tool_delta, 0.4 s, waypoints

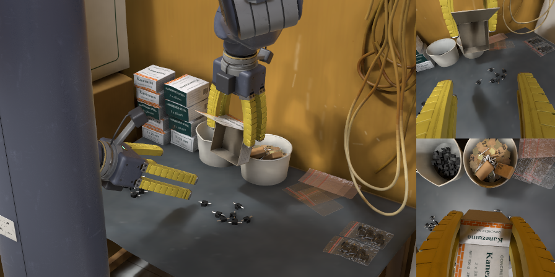R 52 655 1210, -3 100 8, 74 8 -67, 72. L -65 681 1099, 72 47 50, 57 0 -82, 95. Camera 808, 0 48 87, 100 0 0

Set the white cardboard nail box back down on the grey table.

R416503497497453524498 L500500500500500500499
